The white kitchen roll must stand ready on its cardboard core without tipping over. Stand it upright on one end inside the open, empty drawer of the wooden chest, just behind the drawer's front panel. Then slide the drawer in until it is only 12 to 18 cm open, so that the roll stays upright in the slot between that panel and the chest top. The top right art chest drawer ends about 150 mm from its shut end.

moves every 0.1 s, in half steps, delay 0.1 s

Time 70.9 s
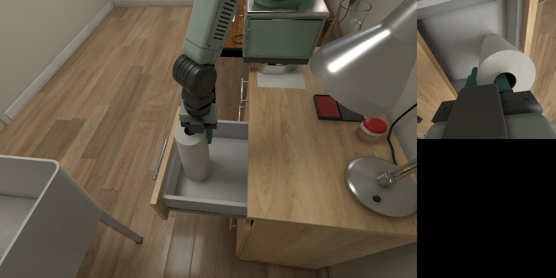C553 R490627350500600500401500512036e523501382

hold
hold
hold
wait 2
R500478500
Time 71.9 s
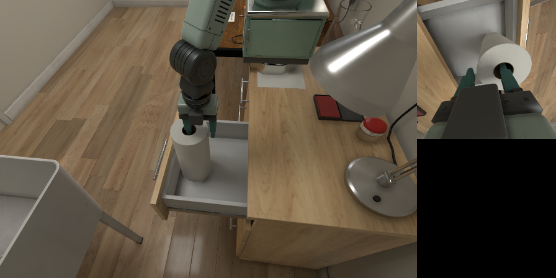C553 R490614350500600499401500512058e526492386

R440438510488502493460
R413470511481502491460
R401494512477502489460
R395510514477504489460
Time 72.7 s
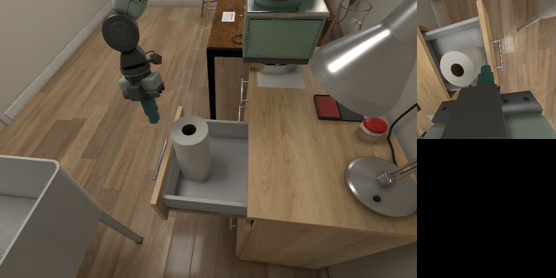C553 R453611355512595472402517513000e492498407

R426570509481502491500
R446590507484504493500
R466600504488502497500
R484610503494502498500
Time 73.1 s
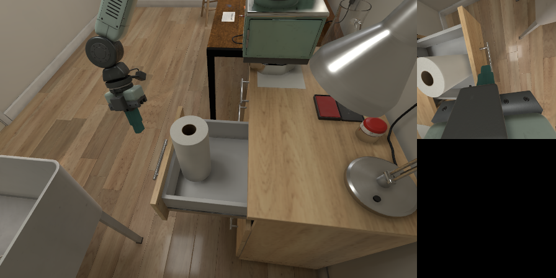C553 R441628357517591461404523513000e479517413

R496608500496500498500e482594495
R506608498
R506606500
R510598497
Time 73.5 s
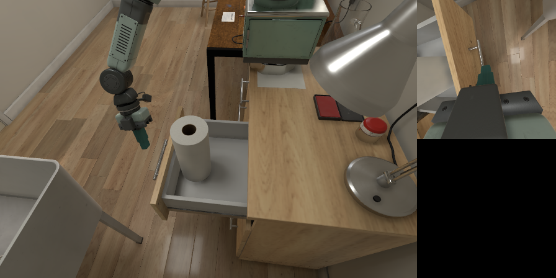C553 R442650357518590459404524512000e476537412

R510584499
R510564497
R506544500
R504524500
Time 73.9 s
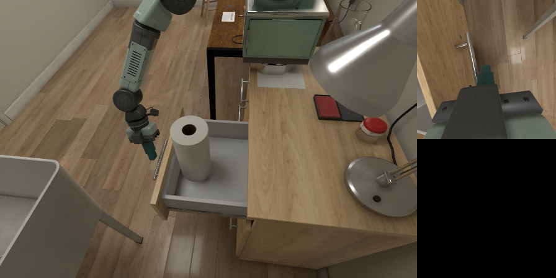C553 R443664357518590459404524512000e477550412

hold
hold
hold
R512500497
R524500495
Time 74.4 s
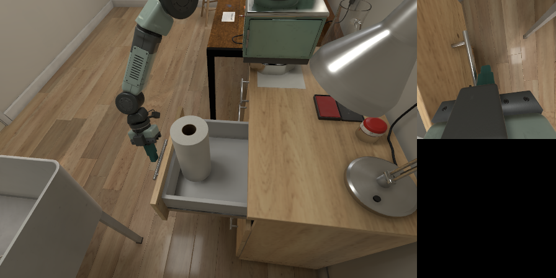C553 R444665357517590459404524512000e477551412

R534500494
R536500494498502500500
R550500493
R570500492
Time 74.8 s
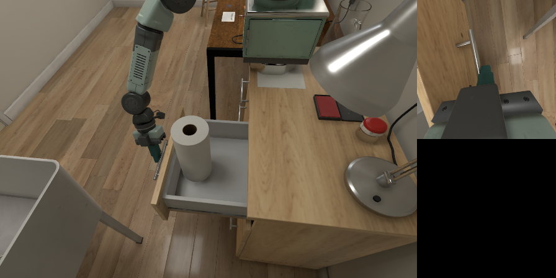C553 R449665356515590458403522513000e476547412

R575500489
R575500489
R577500489
R579500489
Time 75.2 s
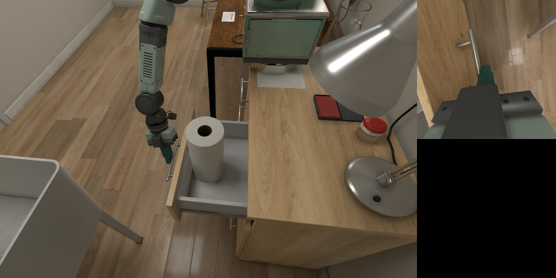C553 R461665354515590458403522513000e476542412

R577500489
R573500489
R568500490
R562500492
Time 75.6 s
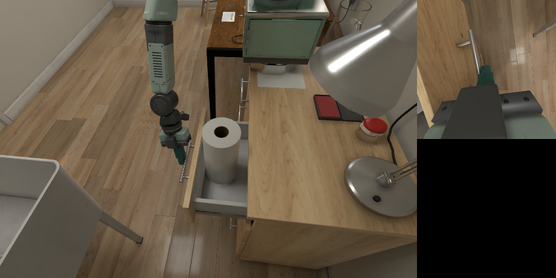C553 R472665353515590458403522513000e476540412

R550500493
R540500494
hold
hold
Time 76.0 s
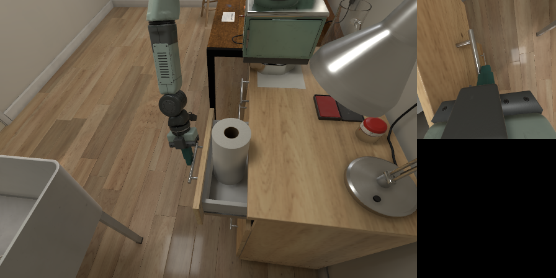C553 R477665352515590458403522513000e476540412

R518500497
hold
R514500497
R496496500502498494500
R472490504502498492500
R443474514e504480494
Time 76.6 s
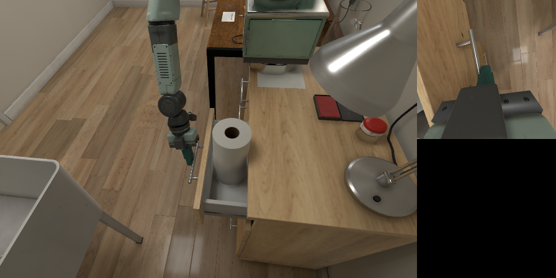C553 R475664352518589459404525512000e477539411

R431458524500498496540
R444436531500498498540
R456424541500500498540
R469420542500500500540
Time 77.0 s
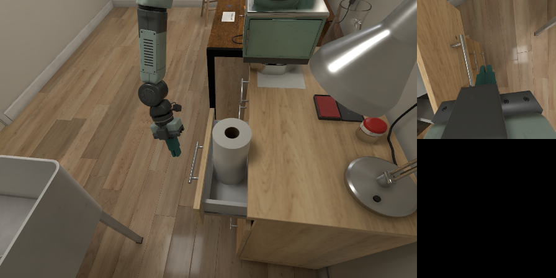C553 R464653359520589459404527512018e475529415

R474426538500500500540
R482442527500500500540
R487462521502500500540
R495480510502500500533
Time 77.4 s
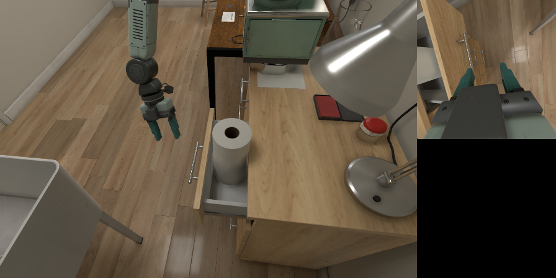C553 R460640365519589459404526512075e475518420

hold
hold
hold
hold
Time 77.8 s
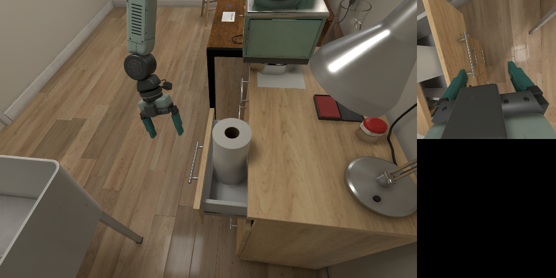C553 R459639365519589460404526512094e475517420

hold
hold
hold
hold
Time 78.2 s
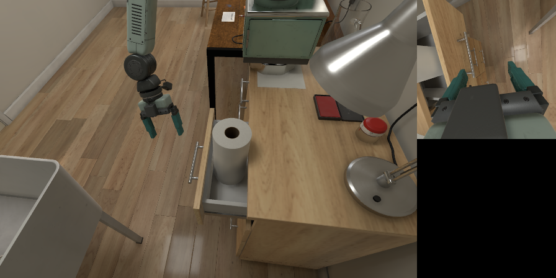C553 R459640365519589460404526512094e475517420

hold
hold
hold
hold
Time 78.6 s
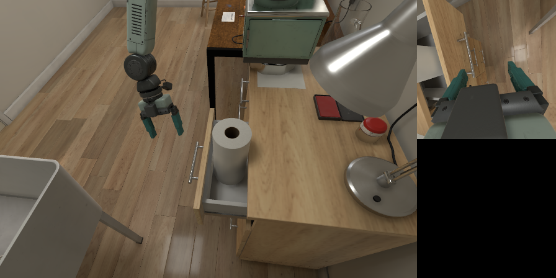C553 R459640365519589460404526512094e475517420

done
